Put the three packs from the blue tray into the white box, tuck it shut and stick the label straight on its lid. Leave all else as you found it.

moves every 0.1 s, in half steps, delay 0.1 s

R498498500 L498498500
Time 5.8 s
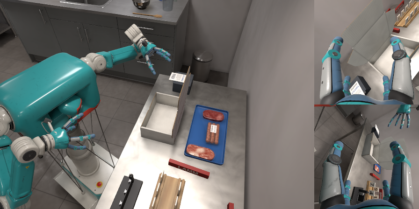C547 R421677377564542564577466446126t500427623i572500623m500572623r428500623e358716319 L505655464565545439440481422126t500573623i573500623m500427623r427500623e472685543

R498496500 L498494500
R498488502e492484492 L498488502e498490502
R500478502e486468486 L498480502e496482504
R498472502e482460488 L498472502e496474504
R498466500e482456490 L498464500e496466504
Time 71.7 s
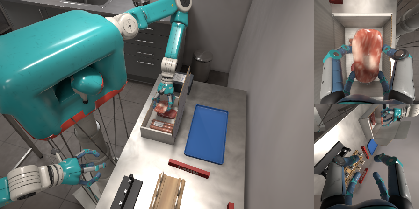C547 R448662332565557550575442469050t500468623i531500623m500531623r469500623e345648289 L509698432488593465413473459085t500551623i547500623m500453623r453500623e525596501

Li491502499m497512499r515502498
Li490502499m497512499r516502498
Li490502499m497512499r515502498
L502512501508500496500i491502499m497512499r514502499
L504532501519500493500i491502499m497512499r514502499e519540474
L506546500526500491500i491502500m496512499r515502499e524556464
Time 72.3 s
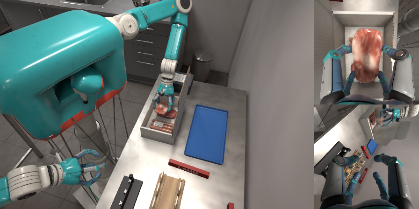C547 R448662332565557550575442469050t500468623i531500623m500531623r469500623e345648289 L509700432490594467413475458085t500551623i547500623m500453623r453500623e526599500

L509548499528502490500i491502499m496511499r516502498e522560463
L506544500530500491500i491502499m496511499r515502498e517564459
L504540499530500491500i491502499m496511499r514502498
L503534499526500491500i491502500m496512499r514502499
L501530498516500495500i491502500m496511499r514502499
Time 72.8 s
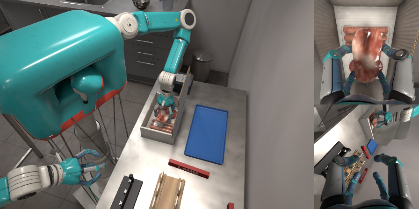C547 R448662332565557550575442469050t500468623i531500623m500531623r469500623e345648289 L511712432498600492412494453085t500551623i547500623m500453623r453500623e531615490

L500520500507500498500i491502500m496511499r514502499
L499506502i491502499m496511499r515502498
Li491502499m496511499r515502498
Li491502499m496511499r515502498
Li491502499m496511499r514502499
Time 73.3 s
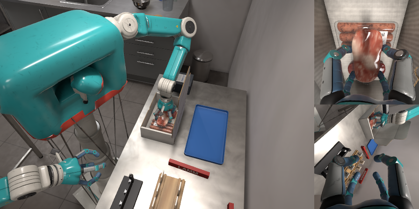C547 R448662332565557550575442469050t500468623i531500623m500531623r469500623e345648289 L511717432500600500412500453085t500551623i547500623m500453623r453500623e532620486

Li491502499m496511499r514502499
L500498500i491502499m496511499r514502498
L499502502i491502499m496511499r515502498
L498508499i491502499m496511499r515502498
L498510499i491502500m496511499r514502499
L499508502i491502500m496511499r514502499
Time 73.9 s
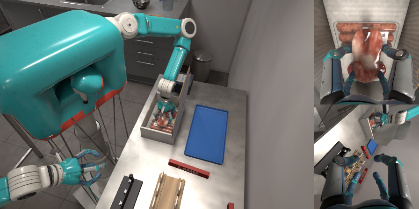C547 R448662332565557550575442469050t500468623i531500623m500531623r469500623e345648289 L511719432500600500412500453085t500551623i547500623m500453623r453500623e532621486

L499508502i491502500m496511499r514502499
L498508499i491502499m496511499r515502498
L499496502i491502499m496511499r515502498
L499494502i492502500m496511499r515502499
Li491502500m496511499r514502499
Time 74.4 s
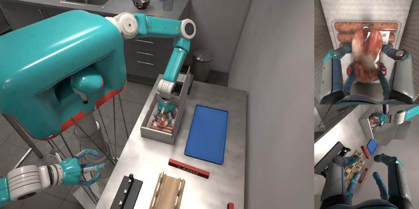C547 R448662332565557550575442469050t500468623i531500623m500531623r469500623e345648289 L511720432500600500412500453085t500551623i547500623m500453623r453500623e532622486

Li491502500m496511499r514502499
Li491502499m496511499r515502498
Li491502499m496511499r515502498
L500498500i492502499m497510499r513502498
Lt500497500i496501500m498505500r506501500
Lt500501500i501500500m500499500r499500500
Lt500502500i502500500m500498500r498500500
Lt500503500i503500500m500497500r497500500
Lt500504500i504500500m500496500r497500500
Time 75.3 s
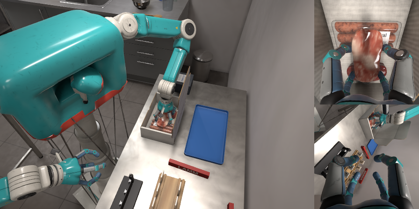C547 R448662332565557550575442469050t500468623i531500623m500531623r469500623e345648289 L511720432500600500412500453090t500553623i549500623m500450623r450500623e532622486

Lt500507500i509500500m500491500r492500500
Lt500505500i509500500m500493500
Lt500501500i505500500
hold
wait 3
L497486501
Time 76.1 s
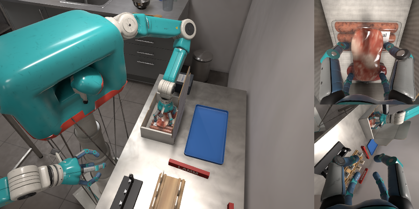C547 R448662332565557550575442469050t500468623i531500623m500531623r469500623e345648289 L511720432500600500412500453102t500558623i558500624m500443623r442500623e532622486

L497470501
L500460500494500500500
L497458501486500504500
L495458503477502507500
L493454502470502509500
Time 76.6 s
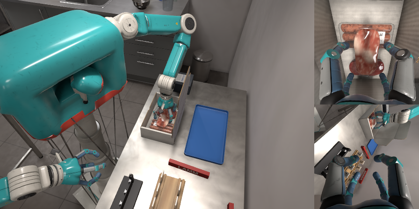C547 R448662332565557550575442469050t500468623i531500623m500531623r469500623e345648289 L511712432498600493412495453102t500558623i558500624m500443623r442500623e531613492

L492448504467500511500
L491444503467500511500
L487446502467500511500
L483452501467498511500
L485458502467498511500
